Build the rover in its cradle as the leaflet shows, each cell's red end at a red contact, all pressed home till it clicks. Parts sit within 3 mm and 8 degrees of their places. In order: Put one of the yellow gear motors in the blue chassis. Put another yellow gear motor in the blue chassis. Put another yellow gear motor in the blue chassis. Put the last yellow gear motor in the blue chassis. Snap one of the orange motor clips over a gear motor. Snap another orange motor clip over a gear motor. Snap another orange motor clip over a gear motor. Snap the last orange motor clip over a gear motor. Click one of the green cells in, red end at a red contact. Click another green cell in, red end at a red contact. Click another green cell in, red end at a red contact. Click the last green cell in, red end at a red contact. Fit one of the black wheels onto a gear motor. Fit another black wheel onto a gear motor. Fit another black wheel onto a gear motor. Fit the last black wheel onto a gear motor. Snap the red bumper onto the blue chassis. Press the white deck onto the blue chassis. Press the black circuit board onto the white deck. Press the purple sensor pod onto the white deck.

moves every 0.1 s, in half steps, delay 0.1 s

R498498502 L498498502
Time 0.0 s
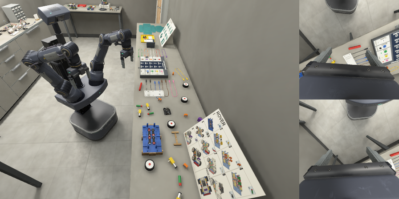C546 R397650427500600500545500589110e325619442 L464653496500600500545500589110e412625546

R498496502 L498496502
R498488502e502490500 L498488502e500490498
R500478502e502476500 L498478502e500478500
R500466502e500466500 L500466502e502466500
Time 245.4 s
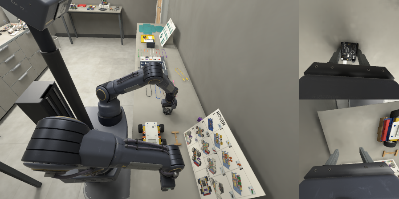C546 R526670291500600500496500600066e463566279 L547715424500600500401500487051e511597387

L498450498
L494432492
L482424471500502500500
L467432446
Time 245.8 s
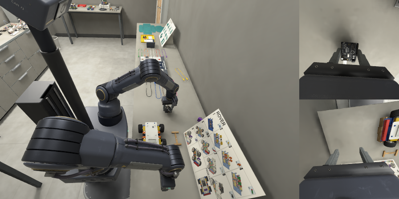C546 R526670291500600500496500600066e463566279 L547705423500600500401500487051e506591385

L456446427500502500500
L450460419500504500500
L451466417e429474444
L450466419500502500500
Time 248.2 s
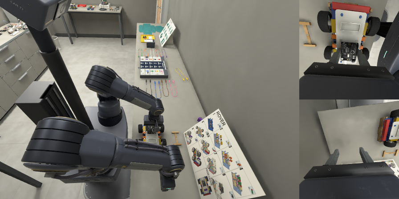C546 R526670291500600500496500600066e463566279 L514693368493600505400493494051e461582351

L498506496
L498502492
L500500494494500500500
L500502498488500499500
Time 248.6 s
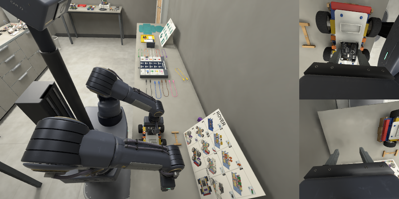C546 R526670291500600500496500600066e463566279 L514695367493600505400493494051e462584350

L506502498
L510500499494500500500
L508500498494500496500
L504500500492500492500
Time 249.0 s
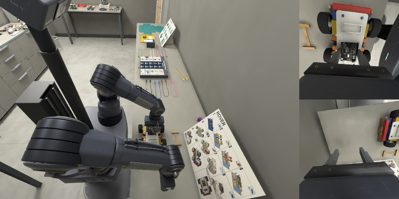C546 R526670291500600500496500600066e463566279 L515695367492600500400492495051e465582353

L504500502494500492500
L502500506
L502502508502500494500
L502504506504500492500
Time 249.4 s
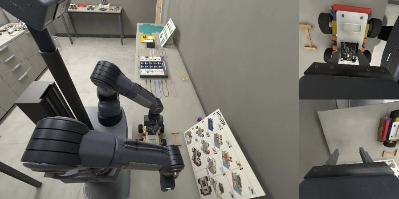C546 R526670291500600500496500600066e463566279 L515695368496600496400496495051e465580356

L500508504506500492500
L500516504
L498522502
L498528502
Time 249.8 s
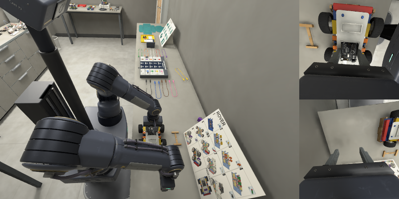C546 R526670291500600500496500600066e463566279 L515696368500600500400500495051e463581353

L498530502
hold
hold
L498518502
L498508502
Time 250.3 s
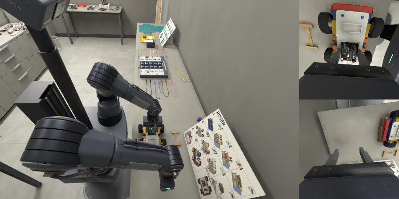C546 R526670291500600500496500600066e463566279 L515696367500600500400500495051e463581354

L498504502
L498500502500498500510
hold
hold
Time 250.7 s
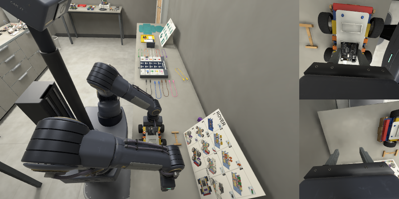C546 R526670291500600500496500600066e463566279 L515696367500600500400500495051e462581354

hold
L498496502
L498484504
L498470504502500498500e476496497
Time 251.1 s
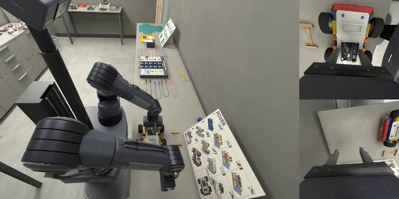C546 R526670291500600500496500600066e463566279 L515695368500600500400500495061e462581354

L496476504e478498495
hold
L498500502
L500500502500500500481
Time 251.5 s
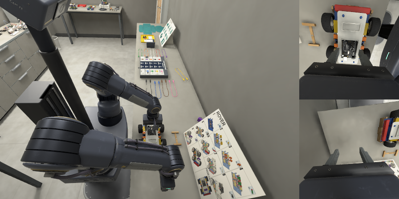C546 R526670291500600500496500600066e463566279 L515692368501600501400501495061e458580353

hold
hold
hold
hold
hold
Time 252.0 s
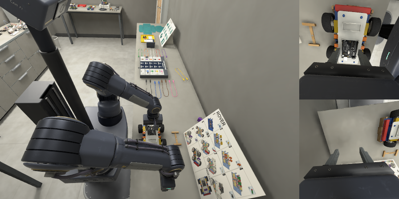C546 R526670291500600500496500600066e463566279 L515692368500600501400500495050e459580353

L498502502
L498510502
L496520502
L498522500
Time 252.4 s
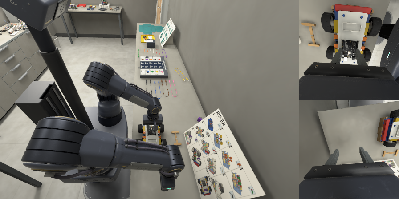C546 R526670291500600500496500600066e463566279 L515693368500600501400500495042e459580353

L498526502
L498528502500500500500
hold
hold
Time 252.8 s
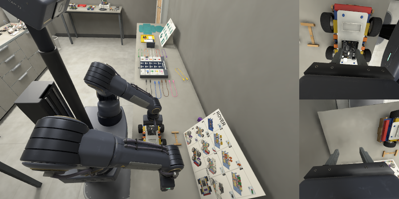C546 R526670291500600500496500600066e463566279 L515693368500600500400500495042e461580353

hold
L498516502
L500500502500502500503
L506468504500504498500
L520436509498508496506
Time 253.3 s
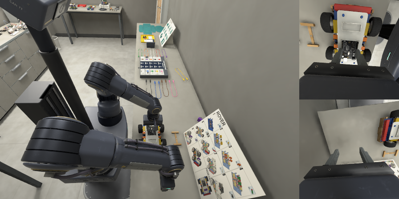C546 R526670291500600500496500600066e463566279 L515693368500600500400500495042e460580354

L549440521496514496500
L580464534496520496503
L598488541496524496500e581506527
L600498540496524494504
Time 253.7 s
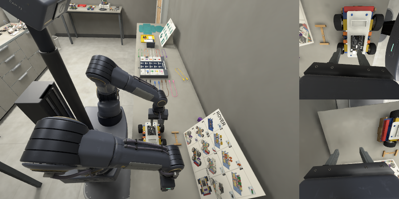C546 R526670291500600500496500600066e463566279 L525683372502600499400502505051e463577360

L600502542498522494500
L600500542496522494504
L602500544496524492500
L600502542496524492500
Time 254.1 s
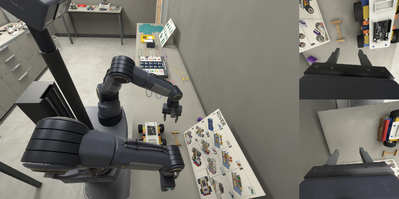C546 R526670291500600500496500600066e463566279 L547683380505600496403506522059e481580367

L598502539498522494500
L600500540498522492500e572540538
L602500542496524492500e572546540
L600500542496524492500
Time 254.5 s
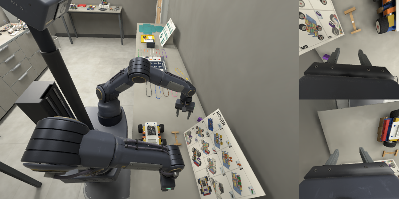C546 R526670291500600500496500600066e462566279 L569683389509599493408511538059e497587376

L598502541498522492500
L600502542498522492500
L600504540498522492500
L596514537499522490500
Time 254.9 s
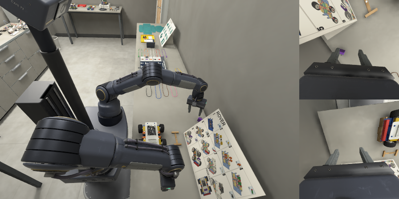C546 R526670291500600500496500600066e462566279 L588683397512599490416515551059e512599386

L571538528498520492500
L541560516498514494500
L518556507
L506536502
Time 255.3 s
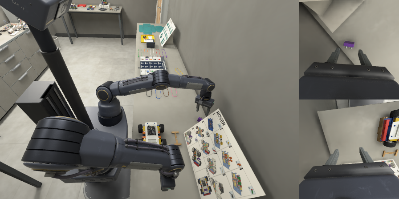C546 R526670291500600500496500600066e462566279 L606691404514598487426520564059e522615397

L500516500500500498500
hold
hold
hold
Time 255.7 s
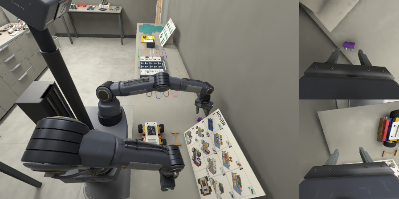C546 R526670291500600500496500600066e462566279 L607697405515598487427520565059e524618397

L498510498
L500528494
L502550492
L507560490
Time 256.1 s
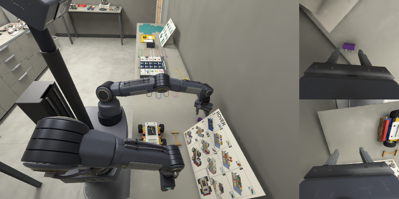C546 R526670291500600500496500600066e462566279 L607701404515598487427520565059e524620397

L506552492
L504538494
L500518498
hold
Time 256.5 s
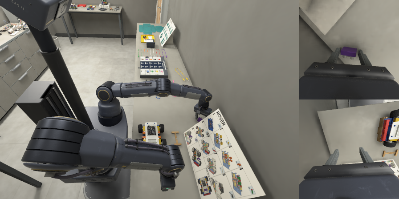C546 R526670291500600500496500600066e462566279 L609710402515598487426520565059e526628397

L498498500
L498496500498500500460
L498498500500500500460
L498498502500500498460
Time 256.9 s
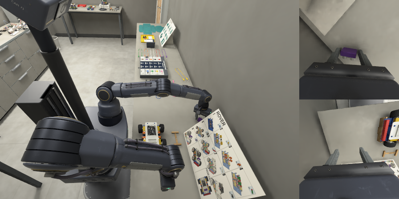C546 R526670291500600500496500600066e462566279 L609711402515598486426521564059e526628397

Le502504494
L498498500500500500460
L498504500500500502490
L498506500500500500490
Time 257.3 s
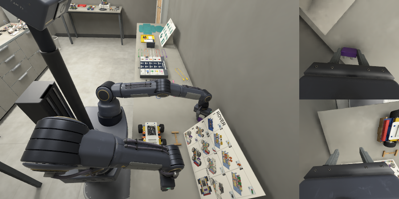C546 R526670291500600500496500600066e462566279 L609710402516598487427521565048e526628396

L498506500500500500490
hold
hold
hold
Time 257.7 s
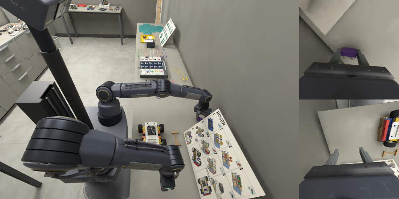C546 R526670291500600500496500600066e463566279 L609710402516598487426520565048e526629396

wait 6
L496492500
L496476500
L498446500500504498500
L494418500502512498500
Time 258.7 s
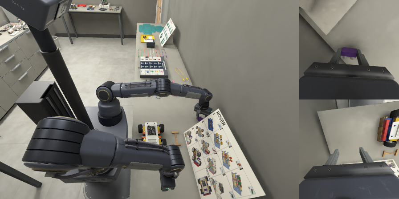C546 R526670291500600500496500600066e462566279 L609707402516598487427521565048e526627396

L488402495506528498500
L480396491508544498500
L471398486510552499500
L459402482510552497500
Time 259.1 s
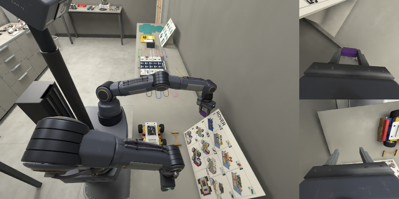C546 R526670291500600500496500600066e462566279 L607689401515598487441519578048e522615396

L444410471510554497500e454422467
L430426464510552499500e446422463
L420444458510552499500
L414458455510552499500
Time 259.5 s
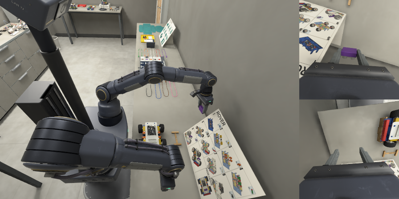C546 R526670291500600500496500600066e462566279 L594669394512599490481513597048e512598390

L407470451510554501500
L403482449510554501500
L403492449508552500500
L405496449508552500500
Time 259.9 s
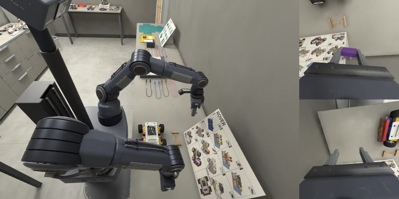C546 R526670291500600500496500600066e463566279 L577664384510599492516506599048e496582385

L403498449508554500500e432460492
L403498447506554500500e434466494
L403498449506552502500
L401498448506554502500
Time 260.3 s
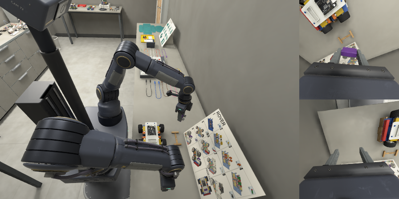C546 R526670291500600500496500600066e463566279 L554664372507600494556501583048e481573384

L403500449506554502500
L405500449506552502500
L403504449506552502500
L407512451504552502500e460488502
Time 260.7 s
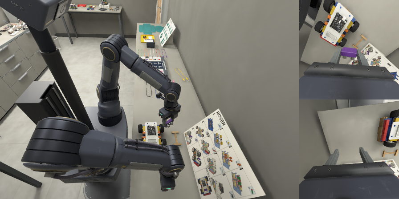C546 R526670291500600500496500600066e463566279 L534664360504600497584498554048e469568386

L414534455504554502500
L428556462504552504500
L453574475504544504500
L473580488502536502500
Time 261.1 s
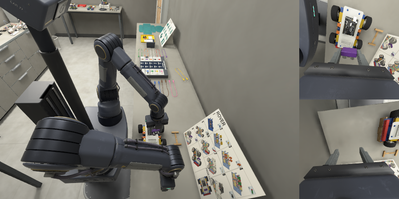C546 R526670291500600500496500600066e463566279 L517673351501600500598499518048e464566385

L488562497500520500500
L494538500500508500500
L498516502
hold
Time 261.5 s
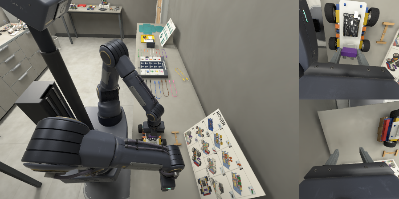C546 R526670291500600500496500600066e463566279 L515685350500600501600500505048e470569380

hold
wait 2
L498498500502500500500
L498500500506498502500
L498504502514498505500
